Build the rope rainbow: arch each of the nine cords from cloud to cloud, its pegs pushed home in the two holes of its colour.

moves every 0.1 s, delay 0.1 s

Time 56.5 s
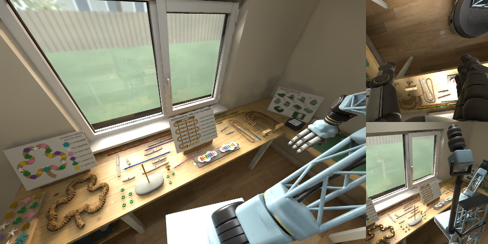C541 R696648370500600500402500480152t500408676i530590678m500590678r470590678e624534292

hold
Ri500503499r500503499
Ri500513494r500513494
Ri500520490r500520490
Ri500528482r500528482
Ri500522485r500522485
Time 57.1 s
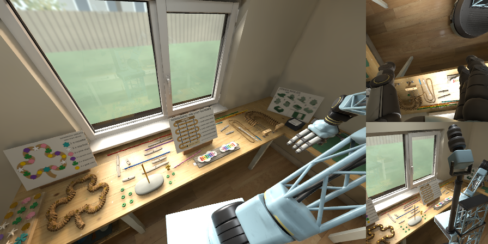C541 R696648370500600500402500480152t500408676i530605672m500590678r470605672e624534292

Ri500515489r500515489
Ri500508494r500508494
hold
hold
R500494500t500504500m500497500
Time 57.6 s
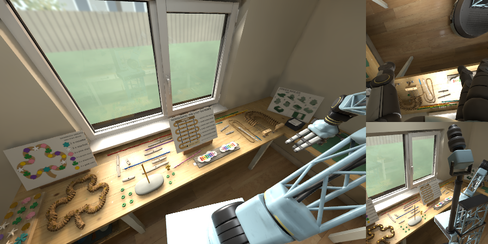C541 R696648370500600500402500480152t500407676i530624658m500590678r470624658e624534292

R500485500t500507500m500493500
R500478500t500510500m500490500
R499476500t500511500m500489500
R499482500t500510499m500490499
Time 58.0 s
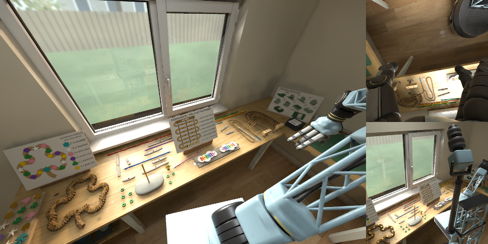C541 R696642370500600500402500480142t500416676i530623658m500581679r470623658e622533291

R500492500t500508499m500490499
Rt500506499m500490499
R500500500t500506500m500489500
Rt500507500m500489500
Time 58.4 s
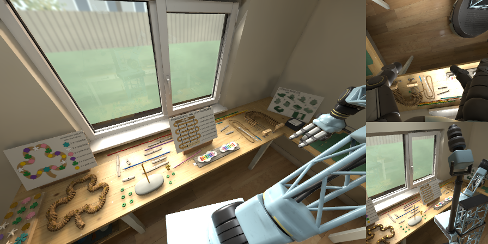C541 R696638370500600500402500480120t500425676i530623658m500569678r470623658e620532291

Rt500508500m500488500
Rt500508500m500488500
Rt500509500m500488500
Rt500509500m500488498 B502500505
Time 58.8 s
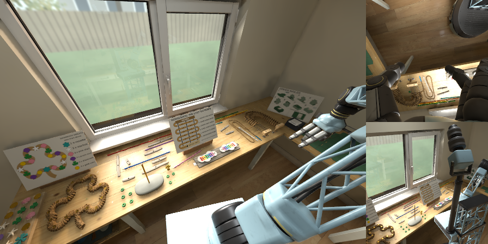C541 R696638370500600500402500480098t500433676i530623658m500555678r470623658e620532291

Rt500509500m500488492 B505500513
Rt500509500m500488487 B509500523
Rt500509500m500489485 B513500532
R499500501t500509500m500490490 B516501541
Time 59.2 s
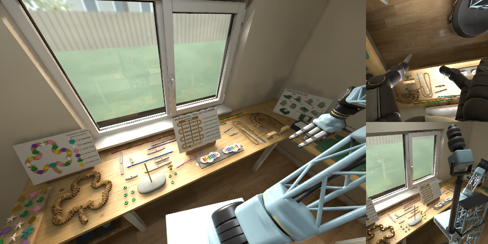C541 R696638370500600500402500480073t500442676i530623658m500538668r470623658e621532290

Rt500510497m500490495 B519501549
R498500502t500511491m500490498 B522501556
Rt500512487m500494499 B525501562
Rt500511484m500496499 B527502568
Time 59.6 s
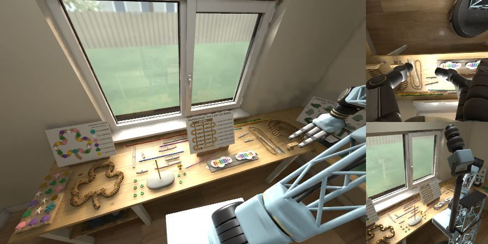C541 R696638371500600500402500480048t500455671i530623658m500527660r470623658e621532288

Rt500510489m500498500 B529502572
Rt500509494 B530502574
Rt500507498 B530502576
Rt500506500 B531502578
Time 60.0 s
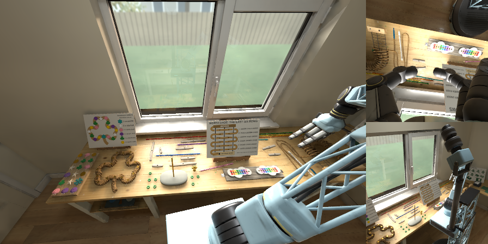C541 R696638371500600500402500480033t500468657i530623658m500524660r470623658e622532288

Rt500505501 B531502578
B530502576
B529502573
B528502569
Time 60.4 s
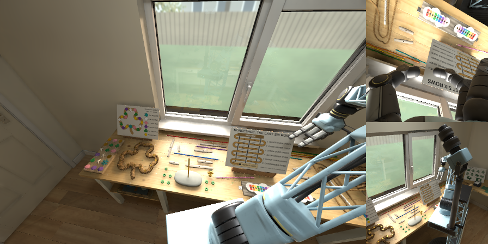C541 R696638371500600500402500480028t500473658i530623658m500524660r470623658e622532288

B526502564
B523502557
B520501550
B517501542
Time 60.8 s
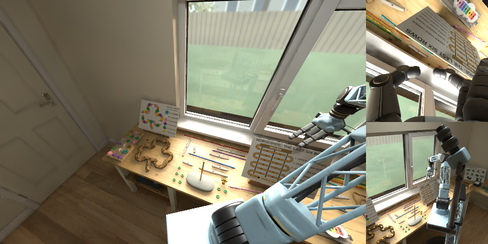C541 R696638371500600500402500480027t500473658i530623658m500524660r470623658e620532291

R501500499 B514501534
B510501526
B506501516
R501499497 B502501507
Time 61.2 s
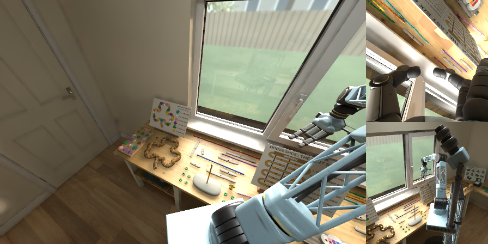C541 R696638371500600500402500480027t500473658i530623658m500524660r470623658e621532290

B496501505
R500500499 B487501510
B478500518
B469500527
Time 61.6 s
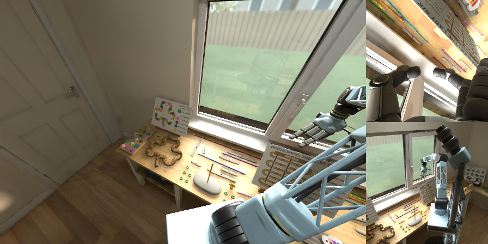C541 R696638370500600500402500480027t500473658i530623658m500524660r470623658e620532292

R499499501 B460499534
B453499539
B446498543
B440498548
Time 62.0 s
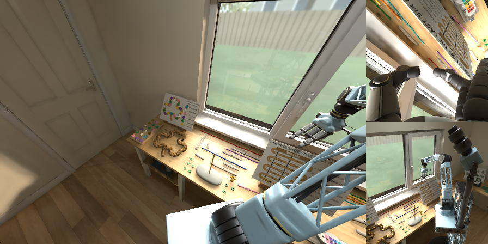C541 R696638371500600500402500480027t500473658i530623658m500524660r470623658e621532293

R499500500 B435497552
B432496554
B430496555
B429496554
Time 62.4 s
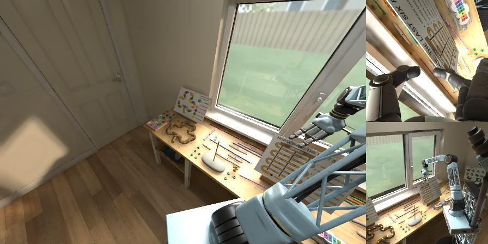C541 R696638371500600500402500480027t500473658i530623658m500524660r470623658e621532293

B429496554
B431496553
B434496550
B438497546
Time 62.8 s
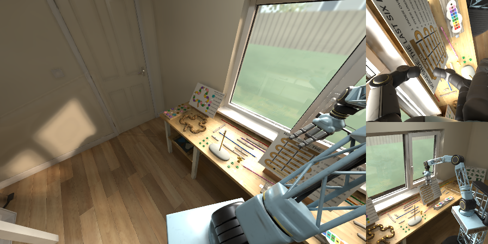C541 R696638371500600500402500480027t500473658i530623658m500524660r470623658e621532293

B443497540
B449497536
B456498531
R500500500 B465498524
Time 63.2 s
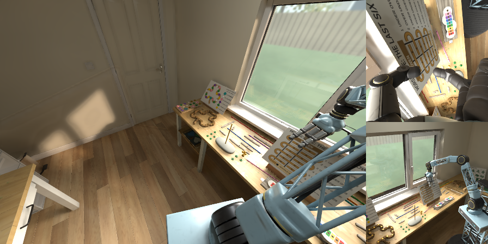C541 R696638371500600500402500480027t500473658i530623658m500524660r470623658e620532293

B474499519
R500500501 B483499511
R501500500 B491499505
B498499499
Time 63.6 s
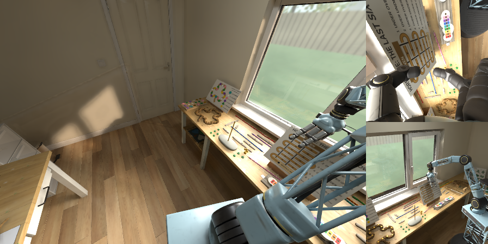C541 R696638371500600500402500480027t500473658i530623658m500524660r470623658e620532292

B501499492
B501499484
B501499476
R501500498 B502499468
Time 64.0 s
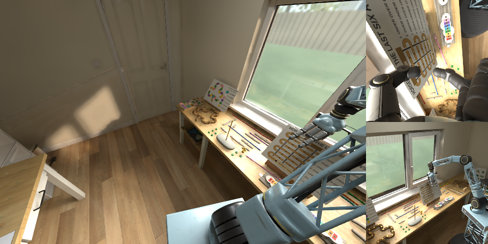C541 R696638370500600500402500480027t500473658i530623658m500524660r470623658e620532292

B502499461
B502499455
B502499448
B502499442
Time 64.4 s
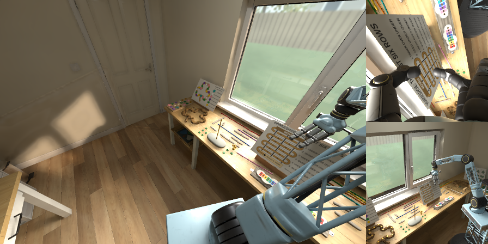C541 R696638370500600500402500480027t500473658i530623658m500524660r470623658e620532292

R500500499 B502499437
B502499433
B502499429
R500499500 B502499425
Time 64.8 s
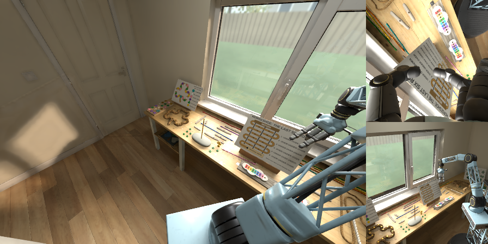C541 R697638370500600500402500480027t500473658i530623658m500524660r470623658e621532291

B502499422
B502499421
B502499420
R500500500 B502499420
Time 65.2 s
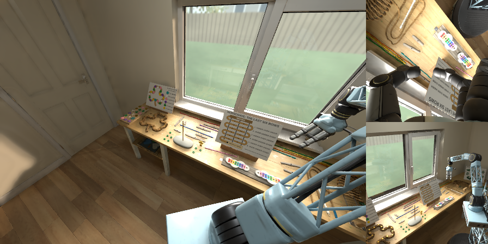C541 R697638370500600500402500480027t500473658i530623658m500524660r470623658e619532293

B502499421
B502499422
B502499424
B502498427
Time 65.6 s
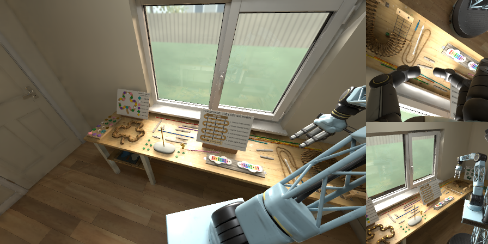C541 R697638370500600500402500480027t500473658i530623658m500524660r470623658e620532292

B502498431
B501498435
B501498440
R499500500 B501498445
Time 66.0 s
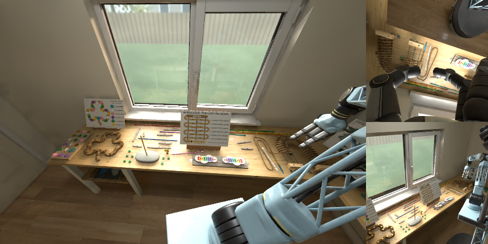C541 R697638370500600500402500480027t500473658i530623658m500524660r470623658e620532292

B501498452
B500498459
R499499501 B500498465
B500498471
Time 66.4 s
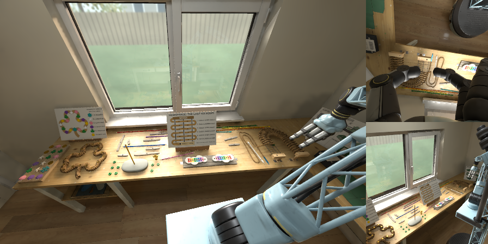C541 R697638370500600500402500480027t500473658i530623658m500524660r470623658e620532292

B500498479
B500498488
R499500501
hold
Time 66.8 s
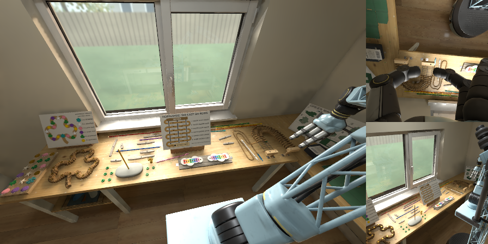C541 R696638370500600500402500480027t500473658i530623658m500524660r470623658e620532291

hold
hold
R496501504500498500500 B500500500
R492504511500495501500
R485512520499492501500
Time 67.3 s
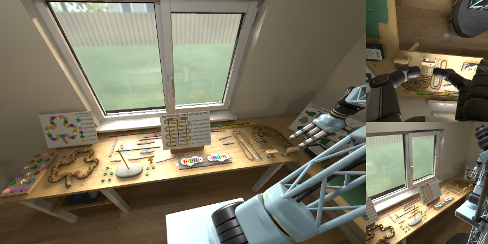C541 R696638371500600500402500479027t500473658i530623658m500524660r470623658e620532291

R480520527499490502500
R473530535499489502500
R470537540499489502500
R468542543499489502500
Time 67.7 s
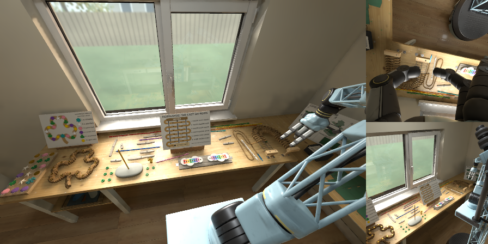C541 R686649384497600498407497464027t500473658i530623658m500524660r470623658e625537301

R468544542499489501500
R468545541500490501500
R469545540500491501500
R470546539500491502500
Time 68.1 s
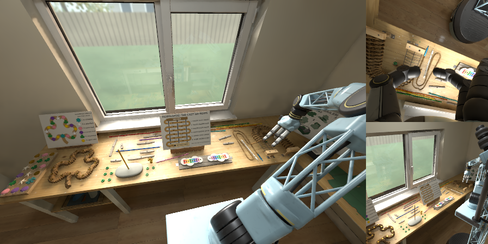C541 R674665400496600496413494452027t500473658i530623658m500524660r470623658e628544311

R470546539499491502500
R470547539500491501500
R471548538500491501500
R471549536500491501500
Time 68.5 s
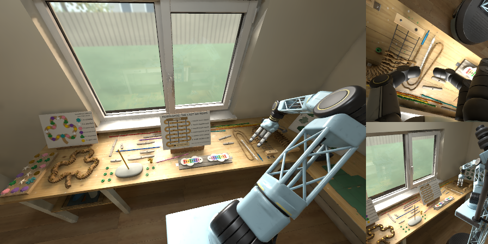C541 R659688418493600493421491439027t500473658i530623658m500524660r470623658e632562331

R473549536500490501500
R474547533500490501500
R478544528500491501500
R483538522500493501500
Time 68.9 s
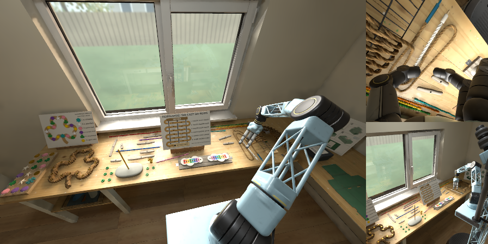C541 R647709433492599491431488429027t500473658i530623658m500524660r470623658e632578346

R488530516500494501500
R493519509501496500500
R496511504501498500500
R499505501
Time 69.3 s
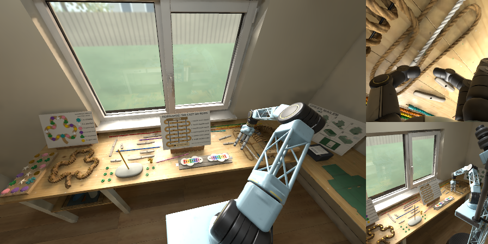C541 R643720439492599489437486424027t500473658i530623658m500524660r470623658e631586351

hold
hold
hold
R504501500
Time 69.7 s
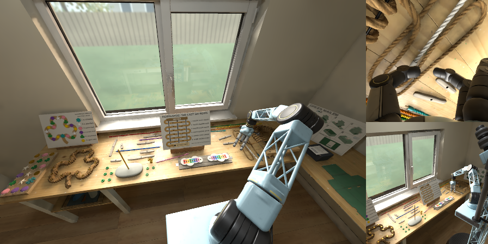C541 R643721439492599490437487423027t500473658i530623658m500524660r470623658e631587352

R508503501
R512507501
R514510501
R511511501
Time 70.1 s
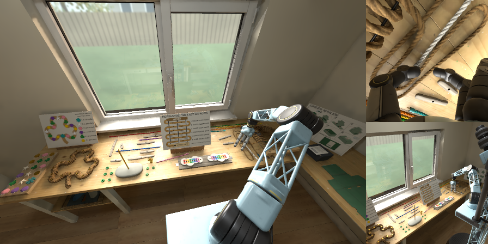C541 R647723440492599490437487423027t500473658i530623658m500524660r470623658e633591352

R506512501
R502510501
R500510499
R498508499500500500500
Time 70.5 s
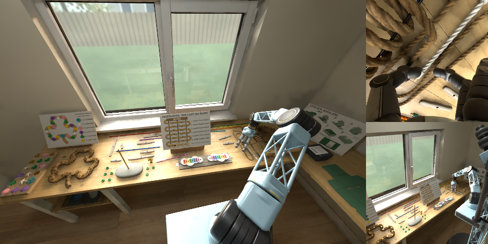C541 R650726440492599490437487423025t500475656i530623658m500524660r470623658e634593353

hold
Rt500497503
hold
R499505499t500499502m500498500
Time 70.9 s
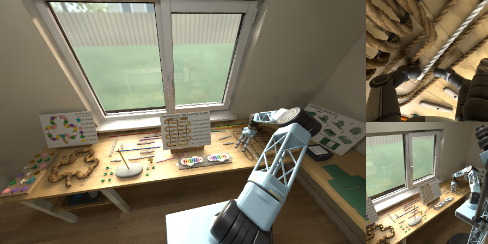C541 R650727440493599492437489423026t500475657i530623658m500524660r470623658e634593353

R500500501499500500500t500503501m500495500
R501495503501500499500t500505500e502497496
R502494504503499498500t500505500m500495500e502495496
R503496503503499498500t500502499i500501499m500496498r500501499
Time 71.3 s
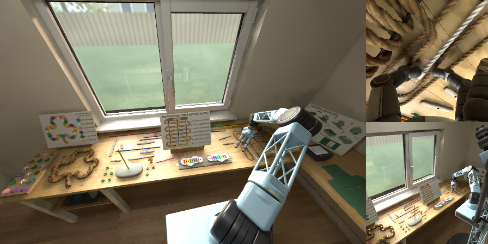C541 R650726441494600494437492423019t500477658i530623658m500520660r470623658e634591351

R501499502502499498500t500507496i500498502m500487493r500498502
Rt500501500i500501499m500499500r500501499
R500501500t500501499i500501499m500497499r500501499
R500503500t500499502i500503497m500506504r500503497
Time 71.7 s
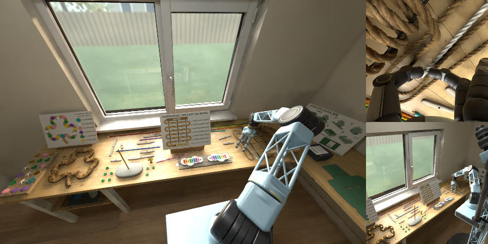C541 R650725442497600496437495422007t500481656i530622659m500512656r470622659e633590351

R500505500
R500505500
Ri500504496r500504496
hold
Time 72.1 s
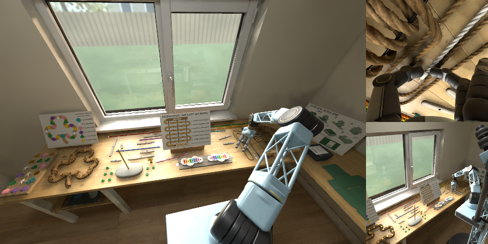C541 R651727442497600496437495422012t500480658i530622660m500516659r470622660e634591352

Rm500502502
Rm500503502
R499502500t500499500m500504502
R499502499t500495500m500509502
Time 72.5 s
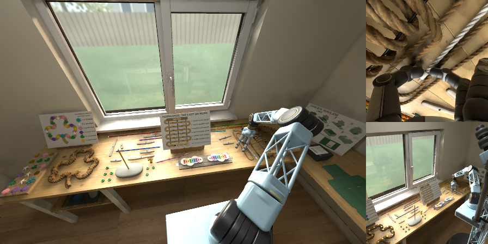C541 R651727442497600496437495422012t500480658i530622659m500516659r470622659e634591352

R499503499t500492500m500514502
R499503498t500491500m500517502
Rm500516503
R498503498t500495500m500513504
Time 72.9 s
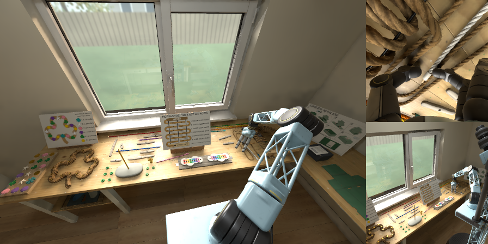C541 R651727442497600496437495422026t500474658i530622659m500524658r470622659e634591352

Rm500510504
Rt500499500
R498504498
Rm500506504
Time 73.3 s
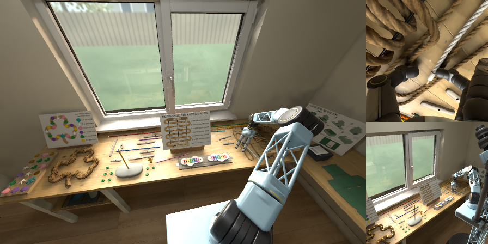C541 R650727441497600496437495422037t500470658i530622659m500530658r470622659e634590352

Rm500506505
R499504499m500505505
Rm500504505
Rm500504505
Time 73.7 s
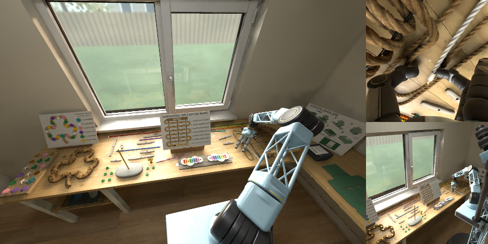C541 R650727441497600496437495422037t500470658i530622659m500530659r470622659e634590352

Rm500503505
hold
Rt500500501
R500504499t500501500i500503497m500501502r500503497
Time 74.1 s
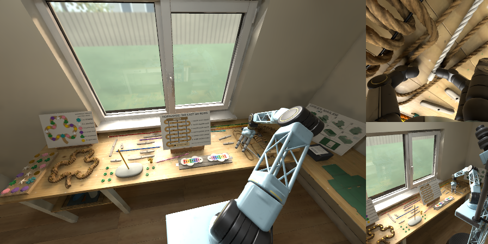C541 R650727441497600496437495422036t500470658i530622659m500530660r470622659e634590352

R500500499t500504500m500495501
R499495499t500508500m500492500
R499495499t500509500i500503497m500489500r500503497
Rt500503499i500502498m500494497r500502498
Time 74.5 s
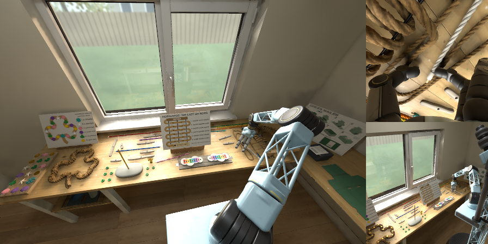C541 R650726441496600496437494422030t500473658i530621660m500526661r470621660e633589351

R500499500t500497500i500503497m500499500r500503497
Rt500499500m500498500
Rt500502500
Rt500505500m500497500
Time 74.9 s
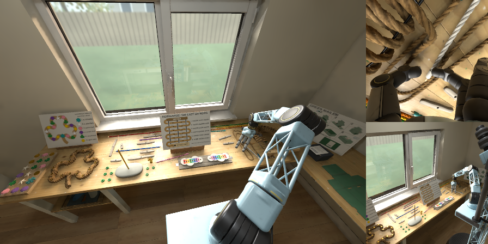C541 R650725441497600496437495422022t500475658i530620661m500520660r470620661e633589351

R500502499t500505498i500503497m500494497r500503497
R499503499t500509495i500499500m500486492r500499500
R500504500t500501500i500505496m500500501r500505496
R500504501t500502499i500504496m500498500r500504496
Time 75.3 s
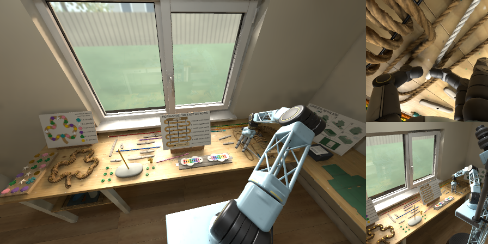C541 R650726440497600496437495422010t500481657i530619662m500514657r470619662e634589351

R501503502t500498503i500505496m500508505r500505496
R503501504i500505496r500505496
R505500506t500498501m500505502
R506501507i500504496m500504502r500504496
